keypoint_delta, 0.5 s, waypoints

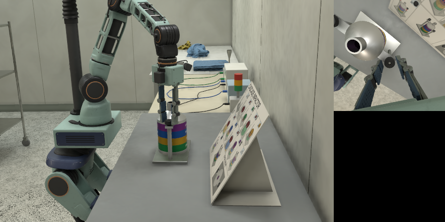R -8 414 1348, -1 100 0, 73 0 -68, 40. Base. Camera 1442, -1 28 96, 100 4 0

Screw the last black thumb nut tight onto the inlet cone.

R500500500511500490490500510
